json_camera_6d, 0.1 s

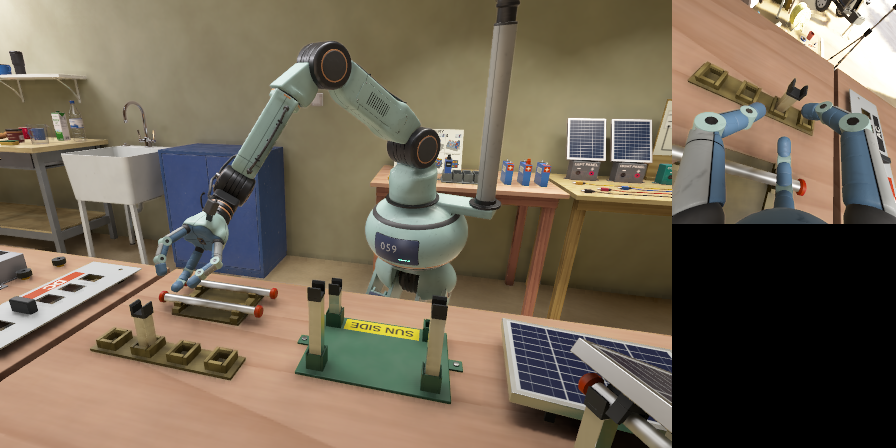R -293 100 661, -24 75 -62, -96 -10 25, 47, tips 0 -32 147, 27 16 146, -27 16 146. Base. Camera 416, 1 -95 -32
{"arm": {"position": [-0.293, 0.100, 0.661], "rotation": [-0.128, -0.657, -0.743, -0.962, -0.100, 0.255], "gripper": 0.047, "thumb": [0.000, -0.032, 0.147], "index": [0.027, 0.016, 0.146], "middle": [-0.027, 0.016, 0.146]}, "base": [0.000, 0.000, 0.000]}

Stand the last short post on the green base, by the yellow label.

{"arm": {"position": [-0.313, 0.112, 0.654], "rotation": [-0.127, -0.659, -0.741, -0.960, -0.105, 0.258], "gripper": 0.047, "thumb": [0.000, -0.032, 0.146], "index": [0.027, 0.016, 0.146], "middle": [-0.028, 0.016, 0.146]}, "base": [0.000, 0.000, 0.000]}
